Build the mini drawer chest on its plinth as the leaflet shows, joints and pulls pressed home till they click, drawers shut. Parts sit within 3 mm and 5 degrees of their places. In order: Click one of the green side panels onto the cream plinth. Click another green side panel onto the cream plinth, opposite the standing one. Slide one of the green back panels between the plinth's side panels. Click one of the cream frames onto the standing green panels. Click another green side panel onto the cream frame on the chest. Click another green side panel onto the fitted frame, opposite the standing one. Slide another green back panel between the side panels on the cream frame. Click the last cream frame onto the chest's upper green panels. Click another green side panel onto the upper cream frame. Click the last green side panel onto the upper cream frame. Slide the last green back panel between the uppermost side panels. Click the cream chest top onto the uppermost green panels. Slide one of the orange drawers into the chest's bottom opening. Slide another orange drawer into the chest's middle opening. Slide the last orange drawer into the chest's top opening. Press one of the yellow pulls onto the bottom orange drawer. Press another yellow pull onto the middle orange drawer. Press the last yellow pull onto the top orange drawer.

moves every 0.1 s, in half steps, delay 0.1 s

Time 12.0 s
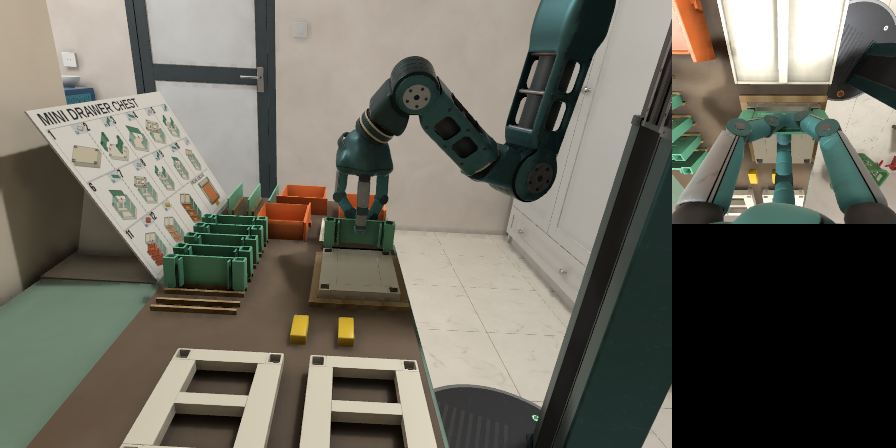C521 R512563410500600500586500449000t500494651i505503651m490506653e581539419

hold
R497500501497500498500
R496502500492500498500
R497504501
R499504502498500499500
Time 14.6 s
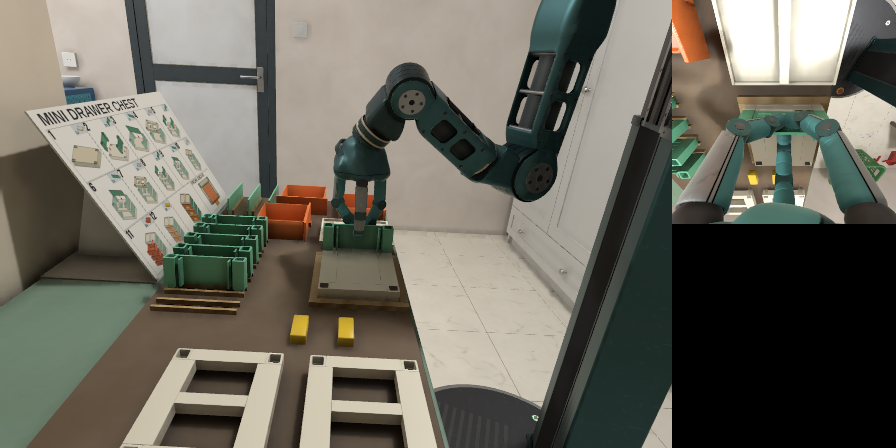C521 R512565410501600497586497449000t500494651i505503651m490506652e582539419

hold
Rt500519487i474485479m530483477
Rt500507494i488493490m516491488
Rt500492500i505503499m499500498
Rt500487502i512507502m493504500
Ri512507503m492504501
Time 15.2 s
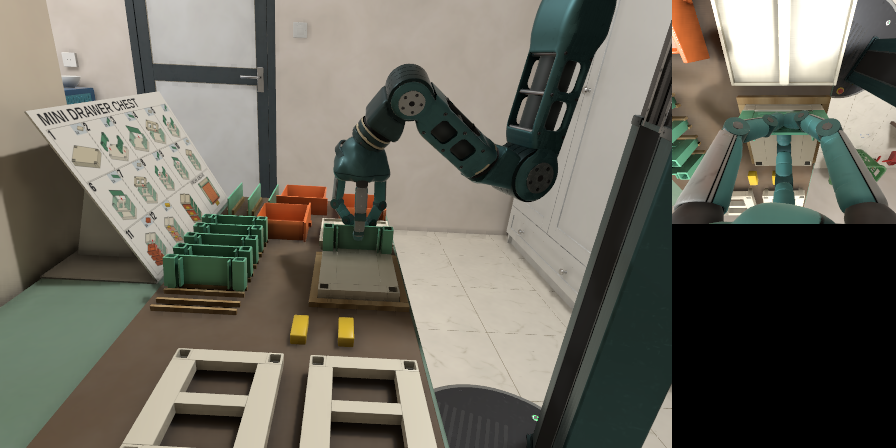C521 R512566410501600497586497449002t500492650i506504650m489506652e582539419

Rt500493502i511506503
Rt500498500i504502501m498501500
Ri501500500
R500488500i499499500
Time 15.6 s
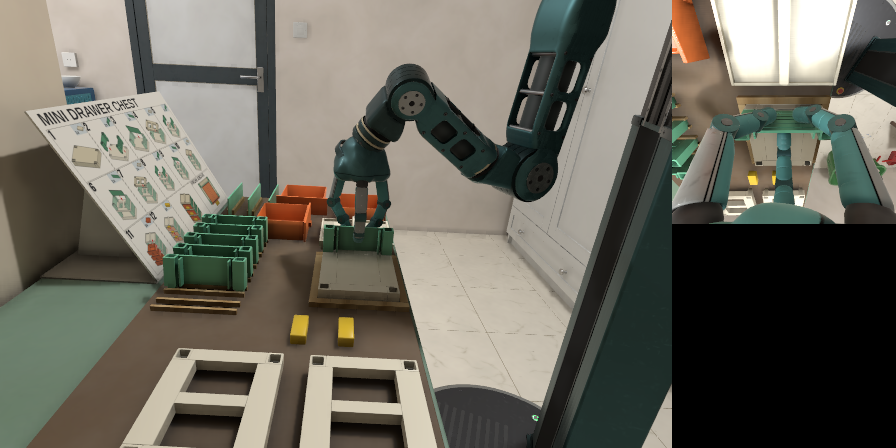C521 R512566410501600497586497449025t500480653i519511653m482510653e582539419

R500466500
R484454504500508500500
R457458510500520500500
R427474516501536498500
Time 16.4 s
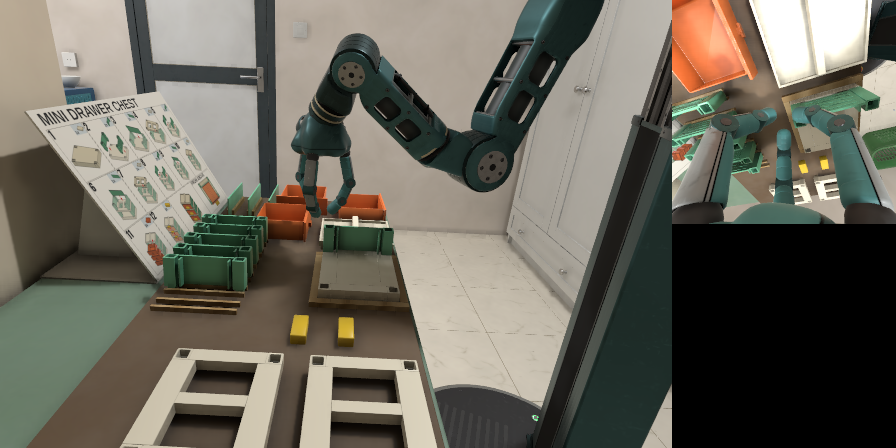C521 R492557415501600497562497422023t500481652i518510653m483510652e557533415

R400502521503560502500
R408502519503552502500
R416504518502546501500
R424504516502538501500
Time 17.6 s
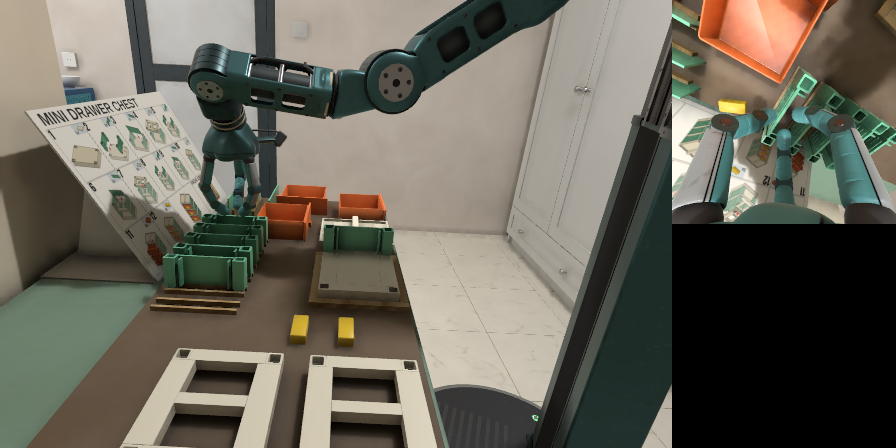C521 R455562424500600500498500400023t500481652i518510653m483510652e520504414

hold
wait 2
R500514500
R501528498
R501534498
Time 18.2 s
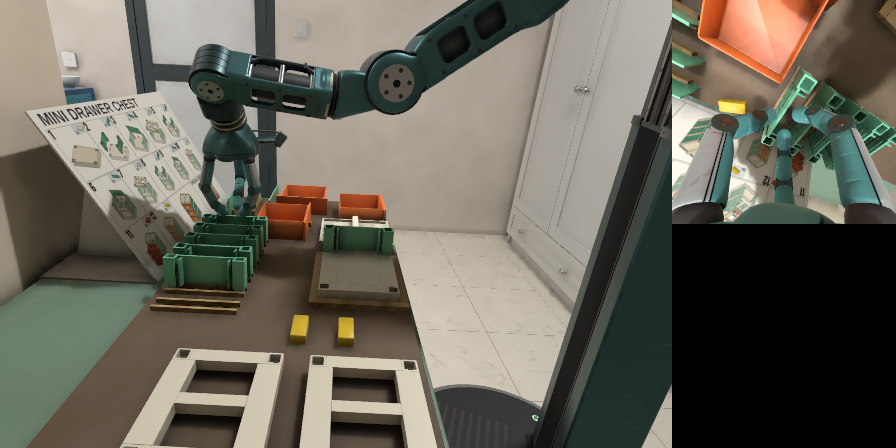C521 R455563424500600500498500400023t500481652i518510653m483510652e520504414

R498530499
R500518500502500501500
hold
hold
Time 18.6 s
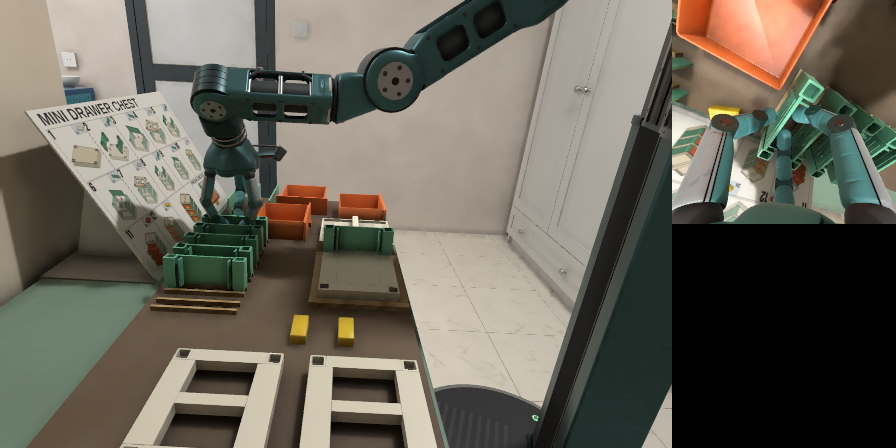C521 R455569423500600500498500400023t500481652i518510653m483510652e520504413

hold
Rt500505500i495497499m504498500
hold
Rt500505500i495497500m504498500
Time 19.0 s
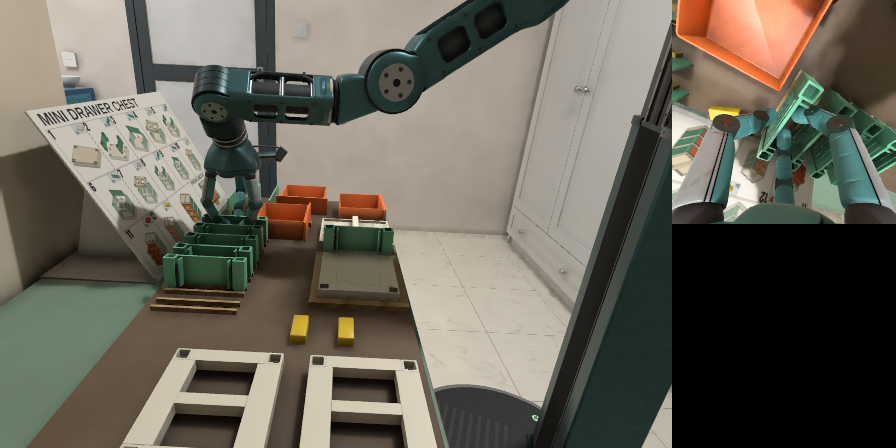C521 R455569423500600501498501400018t500483652i515509652m484509652e520504413

Rt500505500i496498500m504498500
Rt500505500i496498500m504498500
Rt500505500i495497500m504498500
Rt500499500i499500500m504497500
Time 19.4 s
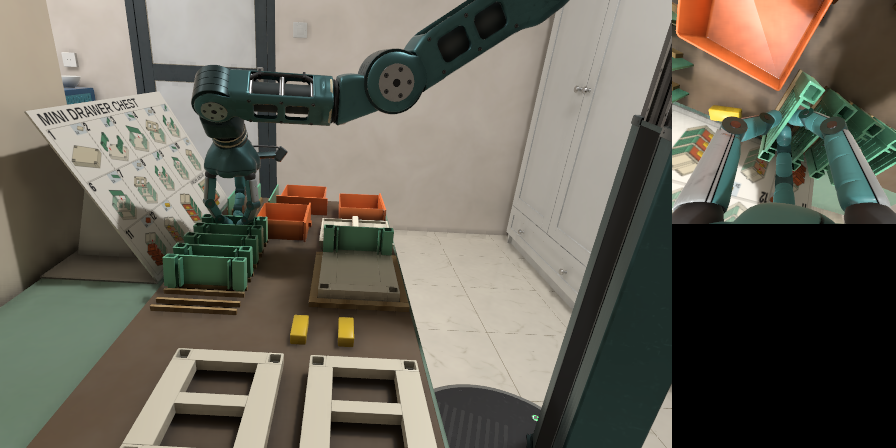C521 R455569423500600501498501400009t500488653i511506653m488507653e520504413

Rt500499499m505497499
Rm505497499
Rm505497499
Rt500511495i488493493m511494493
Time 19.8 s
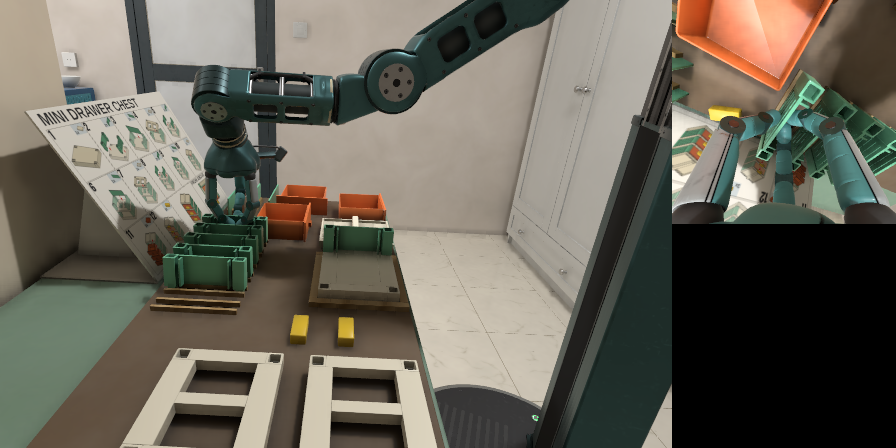C521 R455569423500600501498501400007t500486653i510506653m492505653e520504413

R500500500t500521488i476486483m521487483
Rt500527483i471483476m529483474
Ri472484476m528484475
R498486499m527484476
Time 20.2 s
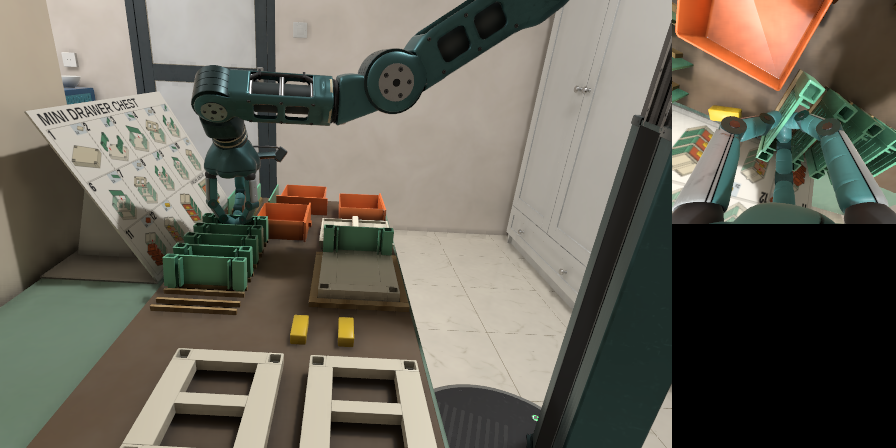C521 R455569423500600501498501400000t500489652i506503650m495503651e520504413

R498464499m527484476
R486442497499498506500m527484476
R465428489496496516500
R444418477493496528500
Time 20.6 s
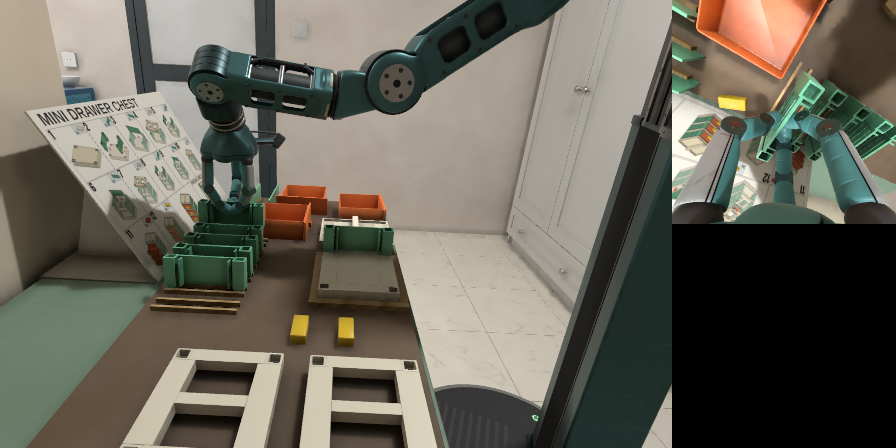C521 R454562423498600500499500400000t500489652i506503650m495503651e520504413

R433414464489498540500
R438420444483506546500
R452434419475514548500
R477464399467526546500
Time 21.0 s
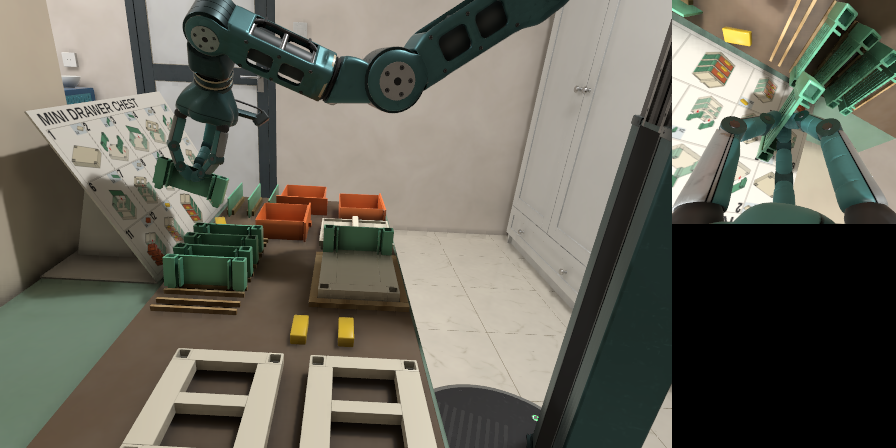C521 R439543413467594491499490400000t500489652i506503650m495503651e520504411

R507498387458538538500
R534528388455548527500
R552546396452556519500m528484475
R567552412453564514500
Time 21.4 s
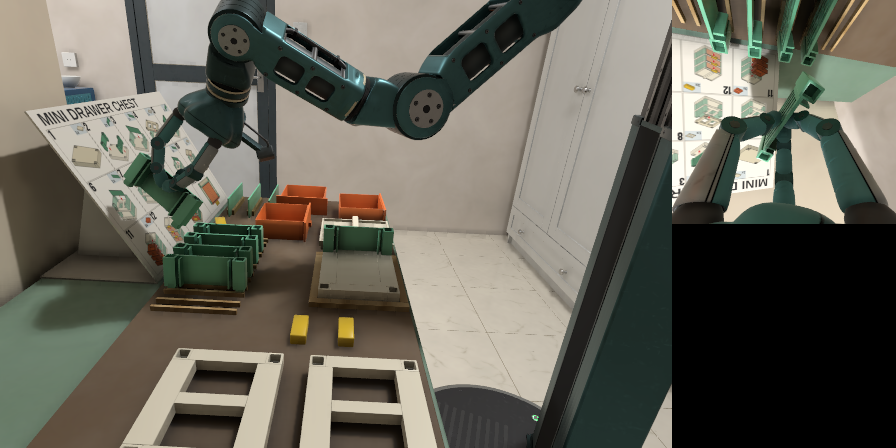C521 R440543389440578480476459412000t500489652i506503650m495503651e529512404

R574550427455570511500
R576542440457572510500
R575530453457574510500
R571516465457576510500
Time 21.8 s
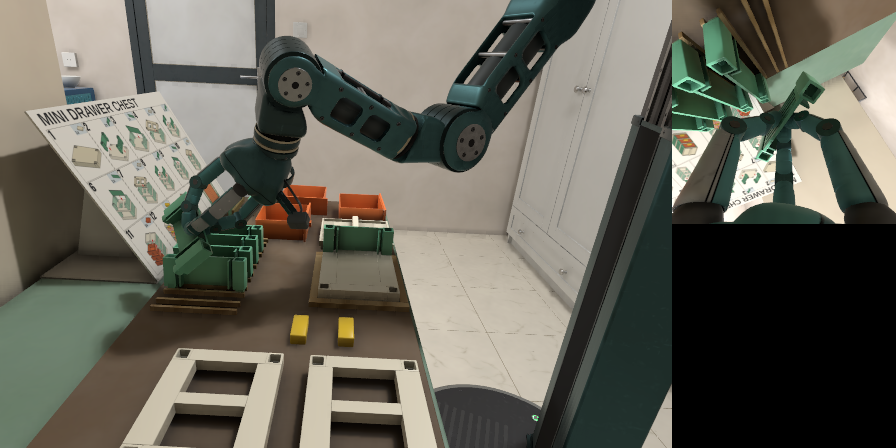C521 R455553374425566492446433450000t500489652i506503650m495503651e543522399

R566504469457578510500
R564494472456578509500
R566490473452580507500
R568490477451580502500
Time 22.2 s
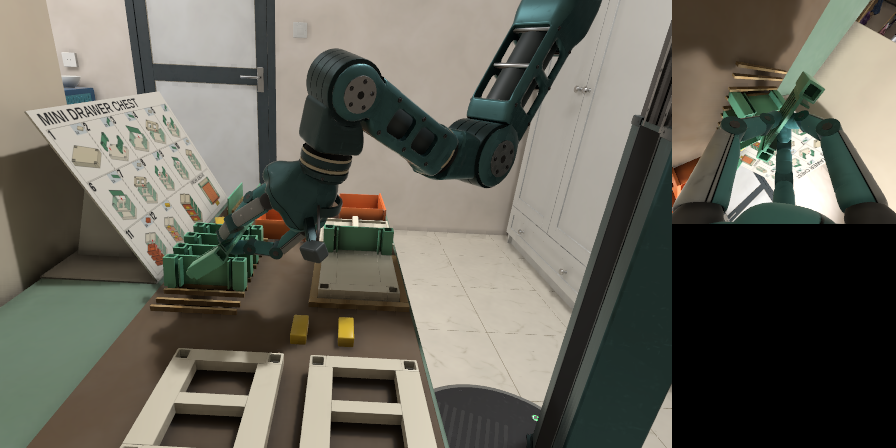C521 R469553368423561516439421508000t500489652i506503650m495503651e553527396

R573490477446582497500
R576496479444582489500
R581502484443580479500
R581508496442576469500
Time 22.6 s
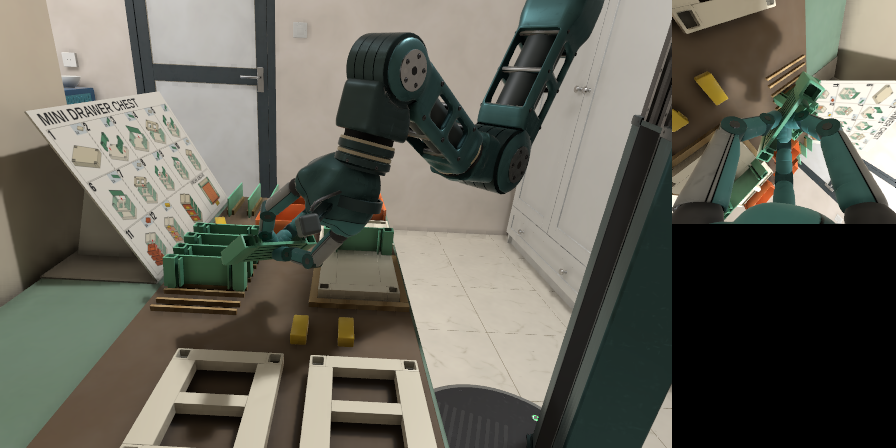C521 R486552363441574532460439568000t500489652i506503650m495503651e557529395

R580514513443572458500
R577522542445564450500
R571526573450552446500
R557530577460536454500
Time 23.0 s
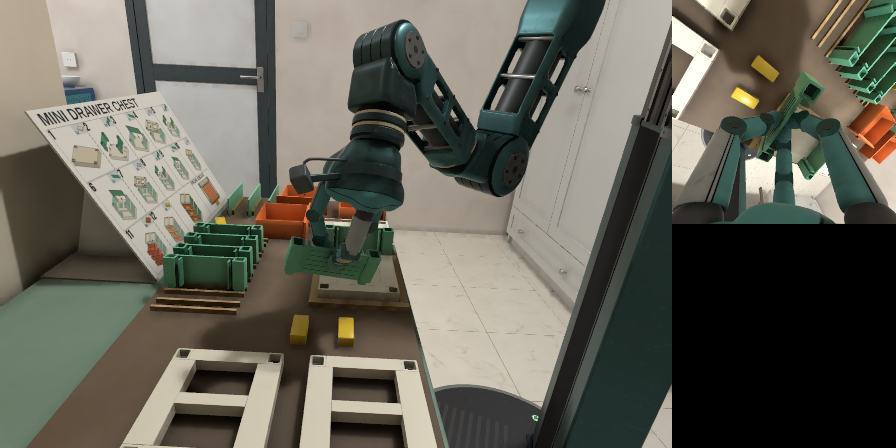C521 R504556367480597516491481598000t500489652i506503650m495503651e560532402

R538534559473520471500
R521528533486508485500
R506516513
hold
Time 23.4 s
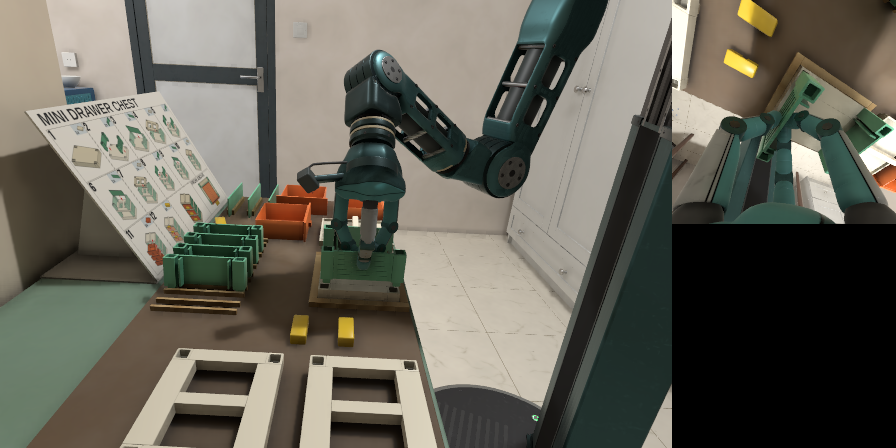C521 R512562377500600499502501600000t500489652i506503650m495503651e567536414

hold
hold
hold
hold
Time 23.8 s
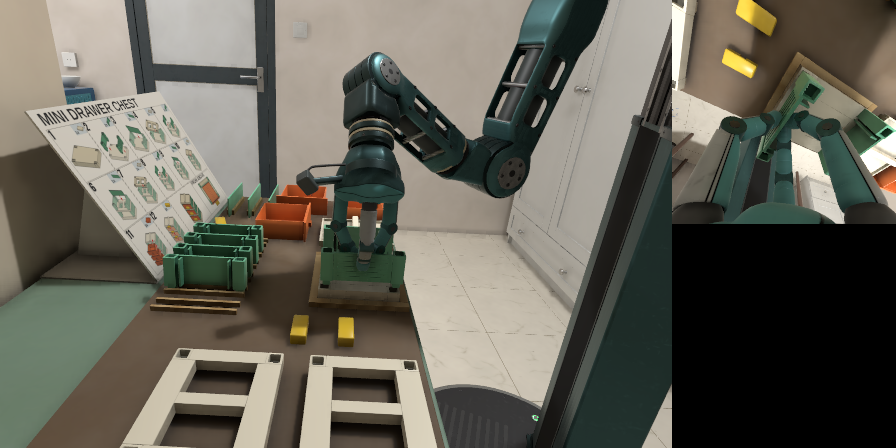C521 R512562377500600500502500600000t500489652i506503650m495503651e567536414

hold
R497500501497502501500
R495502501496502500500
R496504502
R500506500
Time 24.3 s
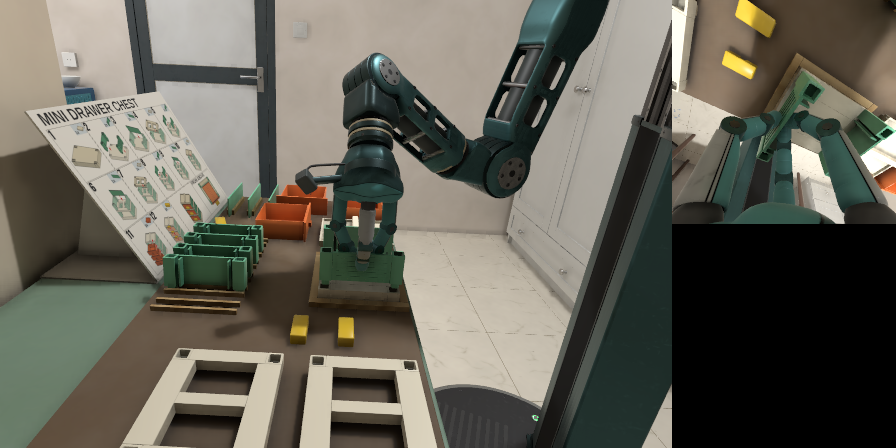C521 R511563377500600498502502600000t500489652i506503650m495503651e567536414

R501510498
R500514500
R500516500
R500518500
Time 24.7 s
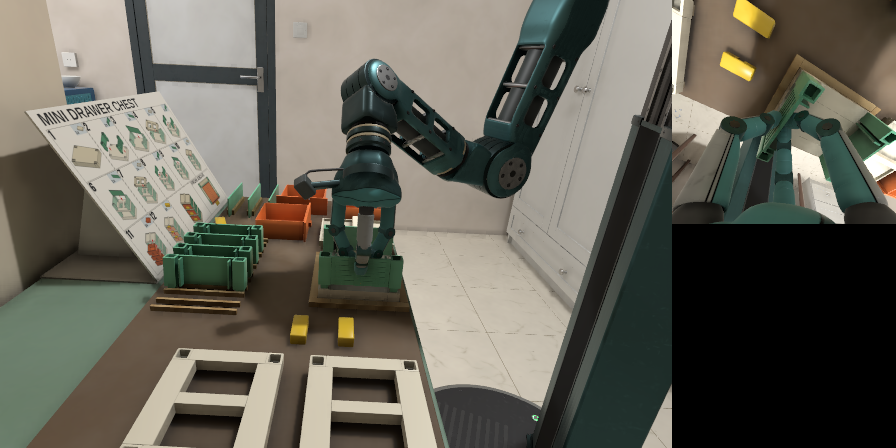C521 R511565377500600498502502600000t500489652i506503650m495503651e568536414

R500520500
R502522501
Ri474485477
hold
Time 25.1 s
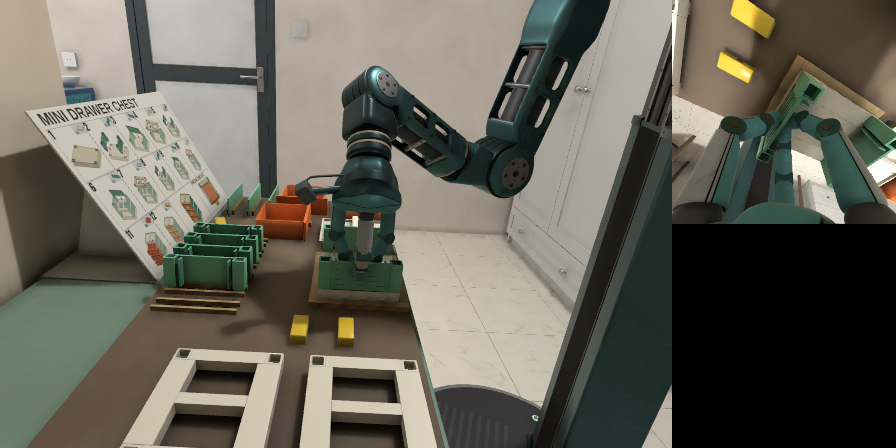C521 R511566377499600497502503600000t500489652i505503650m495503651e569536415

R500512500
R500504500
R500496500
R500490500
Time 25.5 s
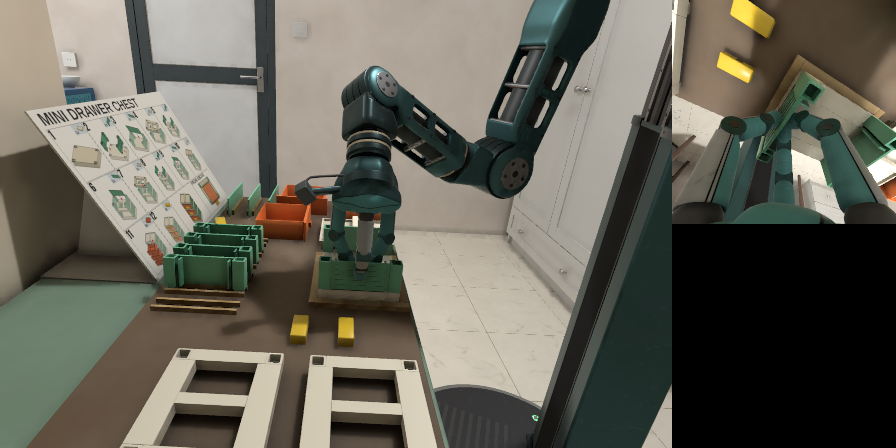C521 R511566377500600498502502600000t500489652i505503650m495503651e569536415

hold
hold
R502498501
hold
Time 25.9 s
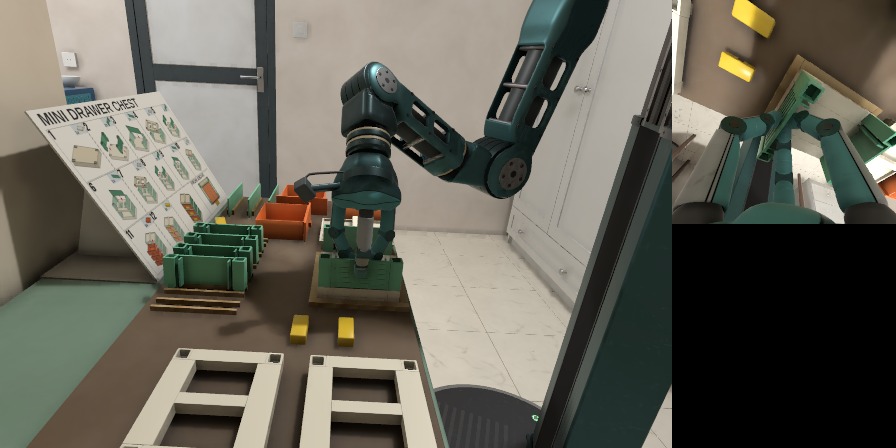C521 R511565377500600498502502600000t500489652i505503650m495503651e568536415

hold
R500504500
R500508500
hold
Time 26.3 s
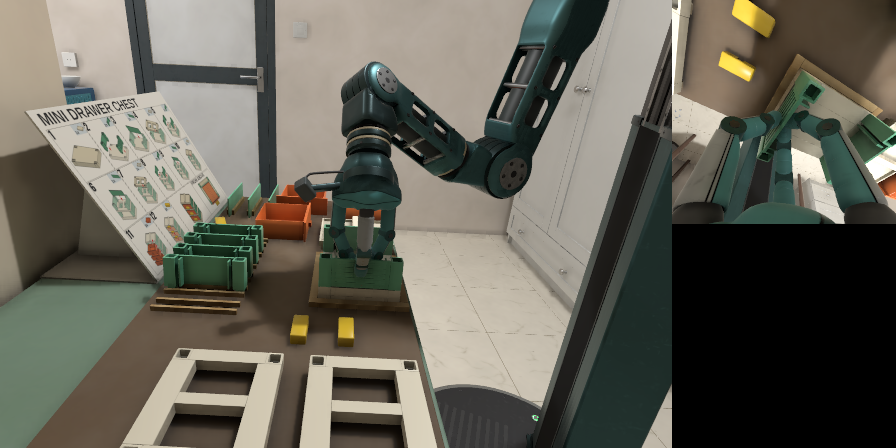C521 R511565377500600498502502600000t500489652i505503650m495503651e568536415

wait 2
Rt500513493i486492490m515491489
Rt500499500i499500500m501500500
Ri501500500m499500500
Rt500499500i501501500m499501500
Rt500499499i501501499m499501499
R500502500t500498499i502501499m498501499
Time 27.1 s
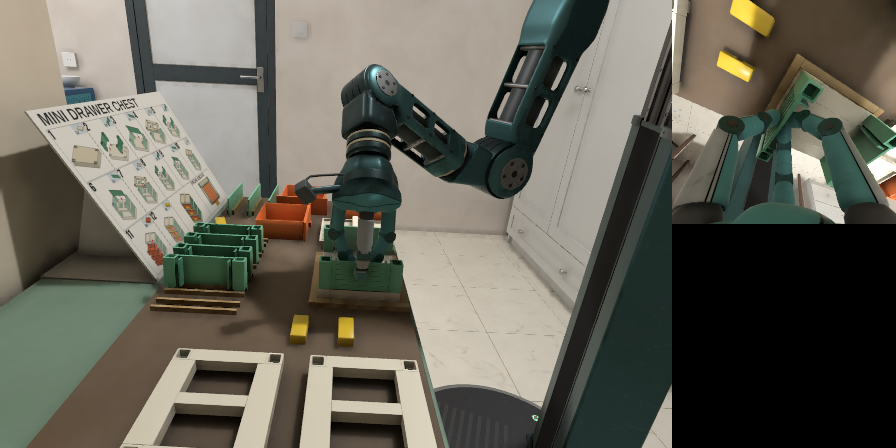C521 R511566377500600498502502600004t500486652i507504651m493504652e569536415

Rt500493500i508504501m491505500
Ri510506502m489506501
Rt500497501i507504502m492505502
Rm497502501
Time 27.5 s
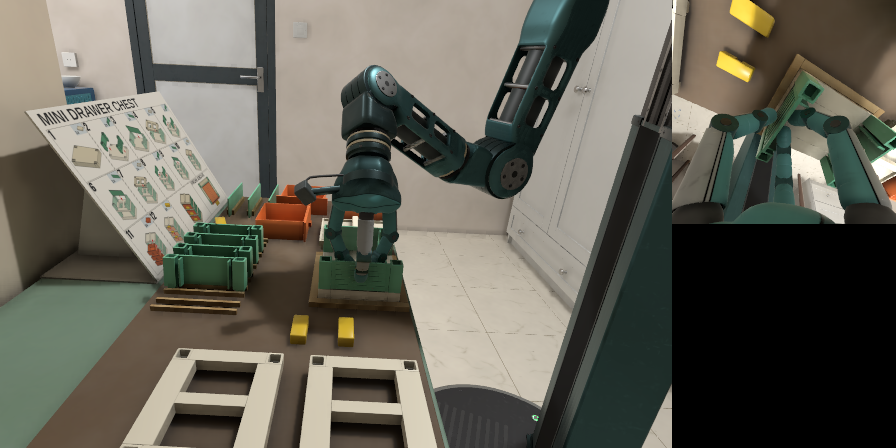C521 R511566377500600498502502600018t500480652i514508651m486508651e569536415

R500486500t500501500
R499464502
R485454519502512504500
R462460550508532507500
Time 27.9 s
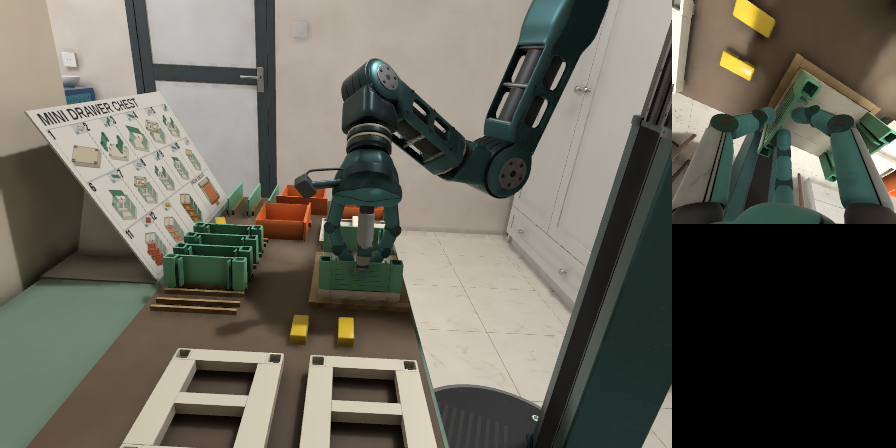C521 R511564377500600498503502600023t500480652i517510652m483510652e567536414

R442474577513544510500
R430488594516546509500
R421498602516538504500
R416502602514528499500
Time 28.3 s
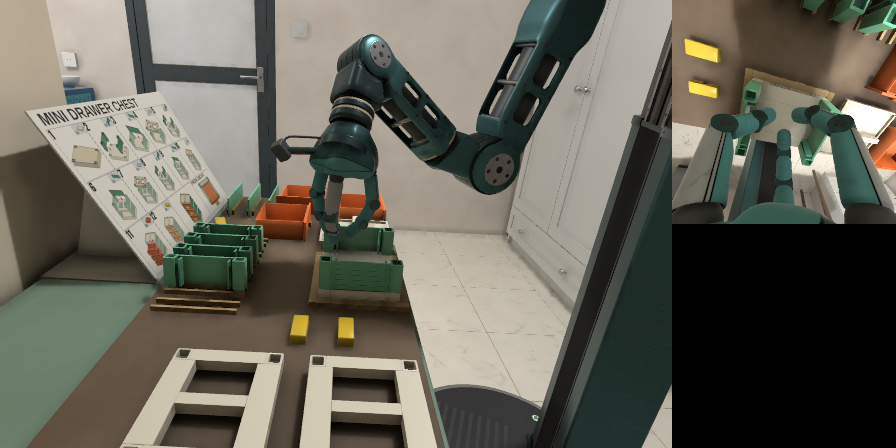C521 R501557392495600506529495595023t500480652i517510652m483510652e563535416

R416504602510516494500
R418504603506506490500
R422504608500504488500
R428500613493506489500
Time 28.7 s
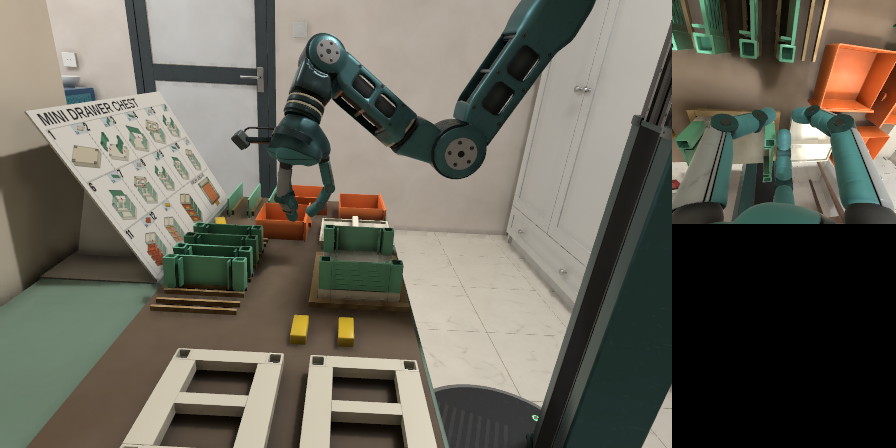C521 R486557411499599514542488590023t500480652i517510652m483510652e549529422

R435500617489512491500
R441500619488518498500
R444504618494518503500
R442506617503514506500
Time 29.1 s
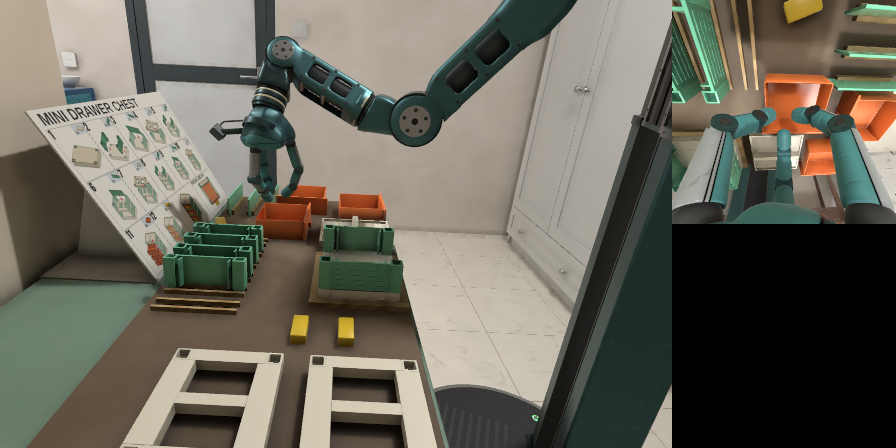C521 R470558438509599506549491587023t500480652i517510652m483510652e535519435

R441510611516506509500
R440514609526500510500
R450522587526494510500
R467528557521492507500
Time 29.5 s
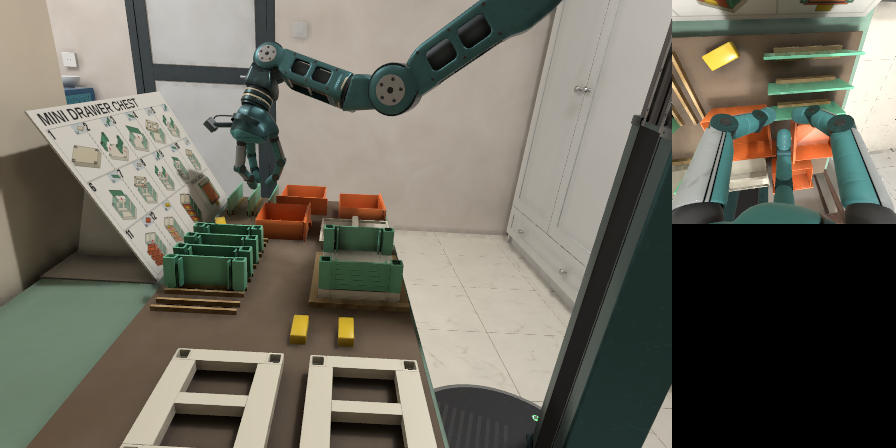C521 R458560463505599514554486583023t500480652i517510652m483510652e526507446

R483526529514494503500
R491514511
hold
hold
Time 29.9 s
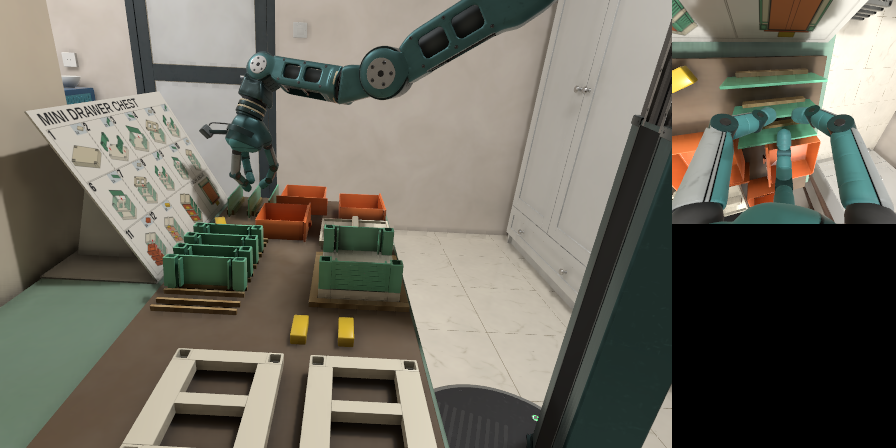C521 R454565472501597524552479583023t500480652i517510652m483510652e523502448

hold
hold
hold
hold
R499512497
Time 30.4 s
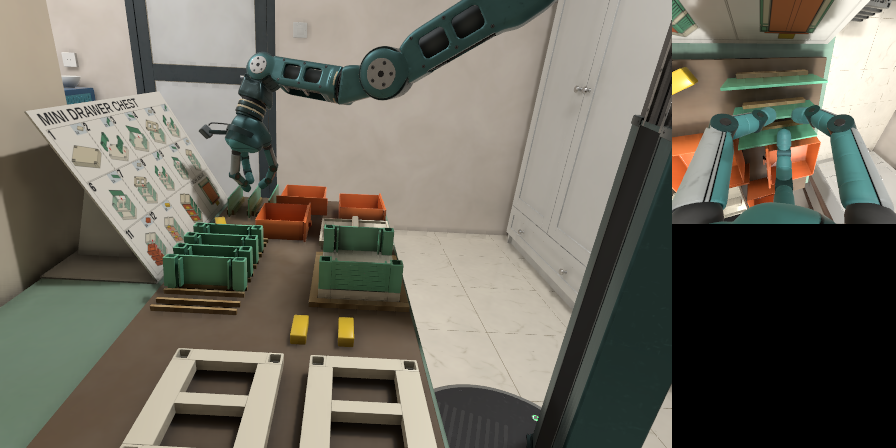C521 R454565472501597524552479583023t500480652i517510652m483510652e523502448

R499524497501498503500
R499532497
R500534500
R500522500
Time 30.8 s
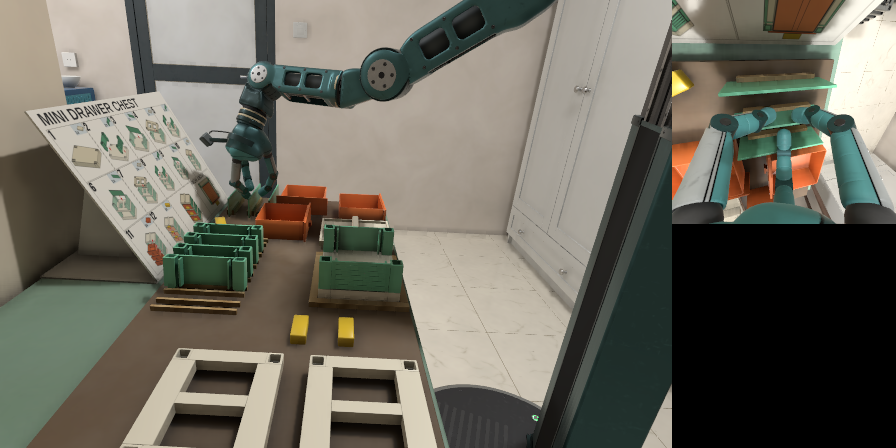C521 R454570471500597524551479583023t500480652i517510652m483510652e524503448

hold
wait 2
Rt500505500i496498500m504498500
hold
Rt500505500i496498500m504498500
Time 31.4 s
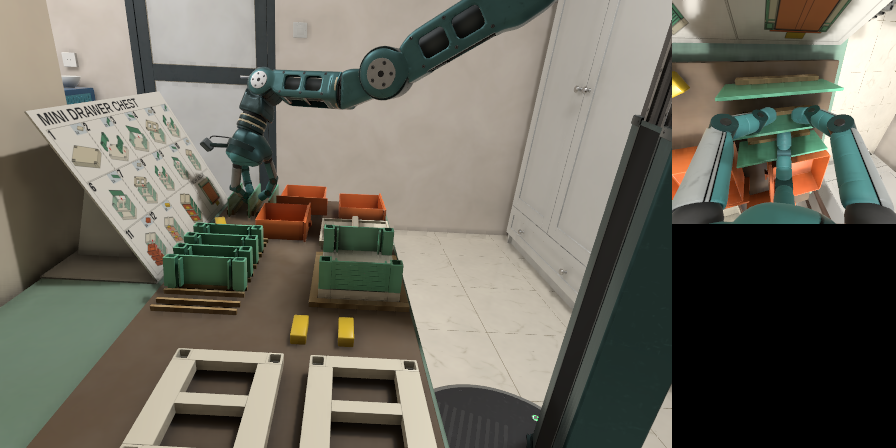C521 R453572471500597524551479583021t500481652i516509652m483510652e523502448

Rt500505500i496498500m504498500
Rt500504500i496498500m504498500
Rt500505500i496498500m504498500
Rt500505500i496498500m504497500
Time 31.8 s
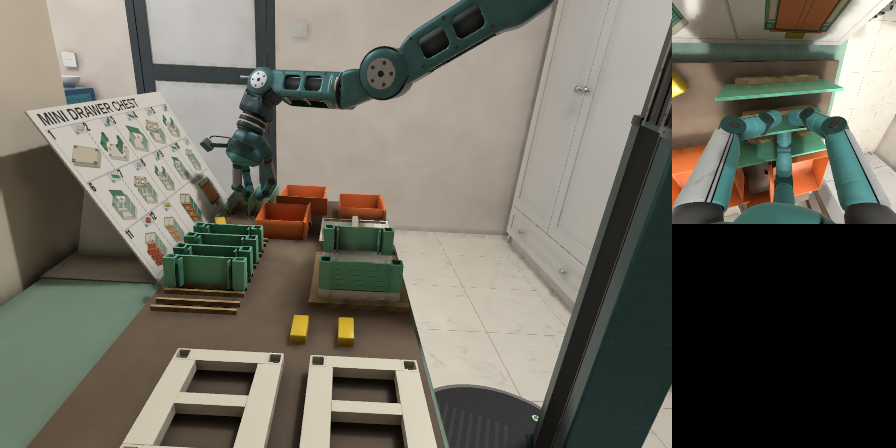C521 R453572471500597524551479583011t500488652i512507652m488507653e523502448

Rt500505500i496498500m501500500
Rt500505500i495497500
Rt500506497i493496496m509495495
Rt500515490i482490486m522487486
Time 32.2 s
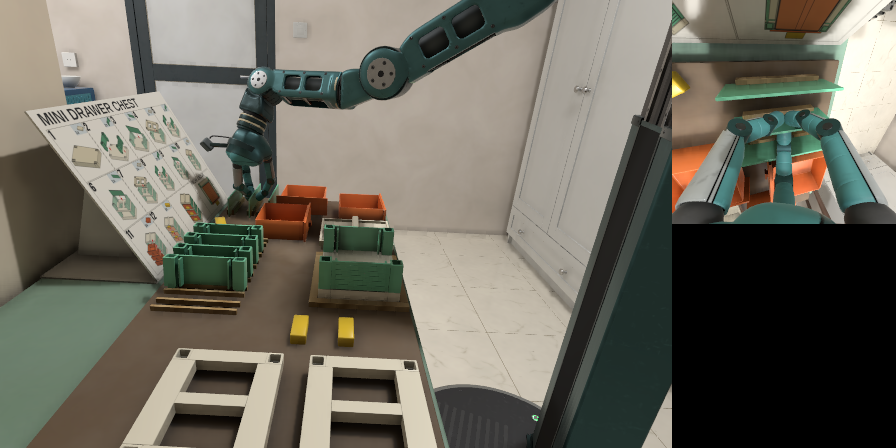C521 R453572471500597524551479583004t500492653i508505653m488507654e523502448

Rt500523483i473484475m531482475
R498488499t500524483i471484474m532481473
R498466499
R503448490
